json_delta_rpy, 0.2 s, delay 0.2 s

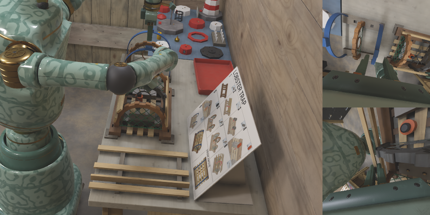R 407 -28 127, -67 0 -75, 75 0 -67, 7. L 479 271 220, 0 0 -100, 0 -100 0, 40. Base. Camera 506 -1212 956, 3 80 -60, 100 3 9

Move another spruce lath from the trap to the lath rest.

{"right": {"position": {"x": 0.3, "y": -0.5, "z": 31.1}, "grip": 0.00}}
